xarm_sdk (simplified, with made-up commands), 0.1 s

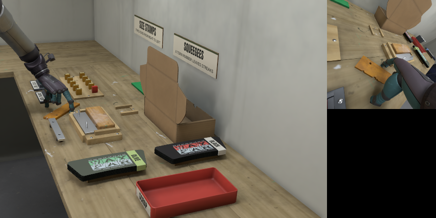R 501 170 14, -1 0 -100, 87 -49 -1, 96, tips 15 -8 122, 23 101 125, 6 109 125, -10 40 62, -21 40 57. Base. Camera 684 -1385 631, 14 92 -37, 99 -13 4
arm.set_servo_cartesian([501.1, 169.7, 14.1, -179.5, 0.2, 60.4])
arm.set_gripper_position(850)
arm.move_thumb(15.4, -8.1, 122.2)
arm.move_index(23.4, 100.9, 125.1)
arm.move_middle(5.9, 109.4, 124.8)
arm.move_ring(-9.8, 40.4, 61.8)
arm.move_little(-21.3, 39.6, 57.2)
base.move(0.0, 0.0, 0.0)

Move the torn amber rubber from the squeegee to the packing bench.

arm.set_servo_cartesian([501.0, 169.8, 17.4, -179.3, 0.1, 60.4])
arm.set_gripper_position(742)
arm.move_thumb(14.9, 1.1, 124.5)
arm.move_index(23.4, 92.9, 125.6)
arm.move_middle(6.5, 107.1, 125.0)
arm.move_ring(-9.8, 40.4, 63.4)
arm.move_little(-20.7, 39.1, 59.2)
base.move(-0.1, 0.0, 0.0)
